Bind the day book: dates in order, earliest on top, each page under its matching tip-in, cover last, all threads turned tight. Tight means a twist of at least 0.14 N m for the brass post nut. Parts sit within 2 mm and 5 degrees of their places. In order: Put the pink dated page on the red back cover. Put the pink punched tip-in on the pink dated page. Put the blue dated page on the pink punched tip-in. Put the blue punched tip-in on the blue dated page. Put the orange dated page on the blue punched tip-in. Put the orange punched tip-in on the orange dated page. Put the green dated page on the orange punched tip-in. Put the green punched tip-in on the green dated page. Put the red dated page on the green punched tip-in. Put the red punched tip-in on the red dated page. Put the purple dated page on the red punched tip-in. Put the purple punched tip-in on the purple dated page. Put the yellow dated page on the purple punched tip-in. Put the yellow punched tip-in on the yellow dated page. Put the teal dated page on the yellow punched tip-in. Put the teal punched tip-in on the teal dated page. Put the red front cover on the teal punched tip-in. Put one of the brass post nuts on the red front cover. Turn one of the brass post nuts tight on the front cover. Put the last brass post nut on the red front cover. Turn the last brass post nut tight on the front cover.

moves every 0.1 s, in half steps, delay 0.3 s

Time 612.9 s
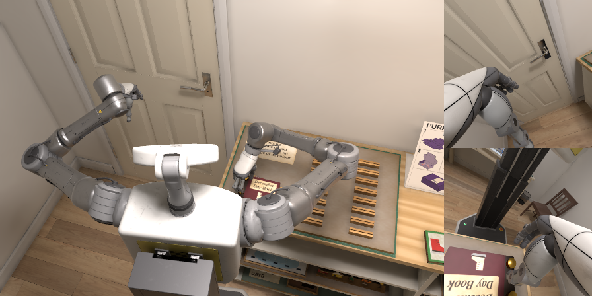C551 R508844480500600501435500424057t513514634i526588636m507588635r489543571e588777453 L399782531500600500485500401104t509510633i525388635m507387635r489387631e330772460

R551474482
R532484488
R515492494
hold
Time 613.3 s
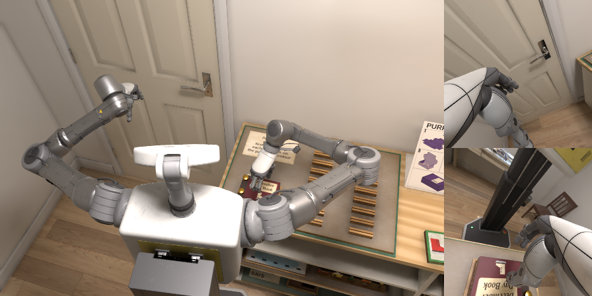C551 R523836475499600501435500424059t513513634i526588636m507589635r489543571e600769442 L400781531500600500485500401104t509510633i525388635m507387635r489387631e330772460

hold
hold
hold
hold
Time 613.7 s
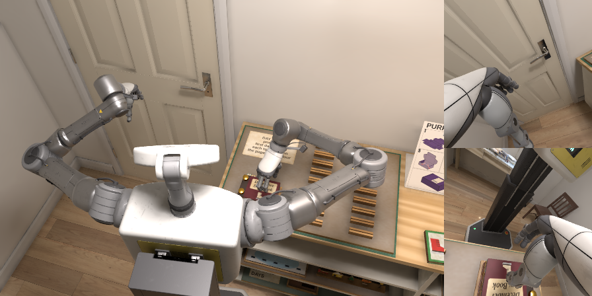C551 R529834473500600501435500424059t513513634i526588636m507589635r489543571e602767439 L399782531500600500485500401104t509510633i525388635m507387635r489387631e330772460

hold
hold
hold
hold
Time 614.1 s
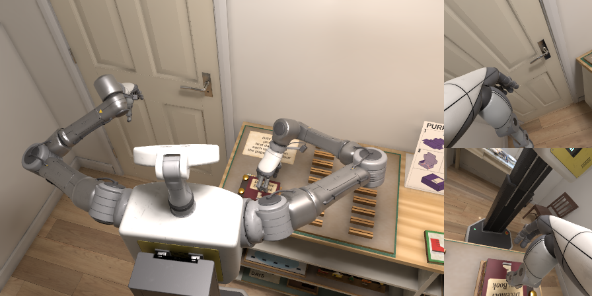C551 R529834473500600500435500424059t513513634i526588636m507589635r489543571e602767439 L400782531500600500485500401104t509510633i525388635m507387635r489387631e330772460

hold
hold
hold
hold
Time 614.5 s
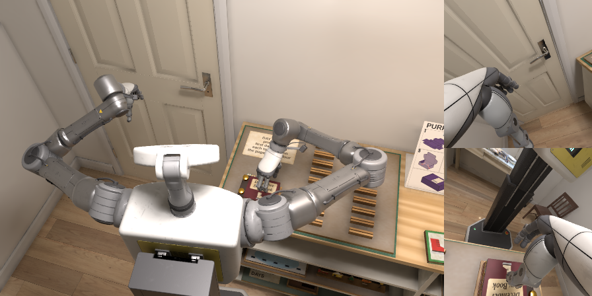C551 R529834473500600500435500424059t513513634i526588636m507589635r489543571e602767439 L400782531500600500485500401104t509510633i525388635m507387635r489387631e330772460

done
